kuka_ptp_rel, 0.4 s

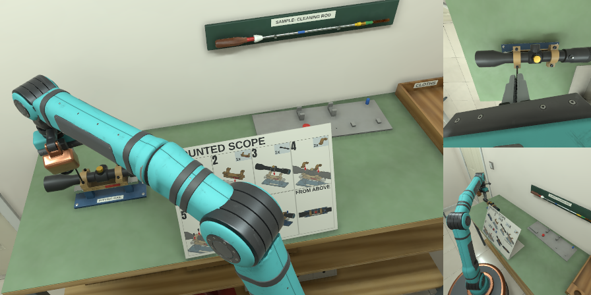R joints -47 16 72 0 92 -144, 578 551 1037, 0 0 -100, 19 -98 0, 4. Base. Camera -147 204 1757, 70 -6 -72, -15 -99 -7

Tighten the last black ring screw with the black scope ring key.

PTP_REL {A1 -0.05, A2 -0.18, A3 0.89, A4 -0.25, A5 -0.77, A6 -6.81}
GRIP(4.4)
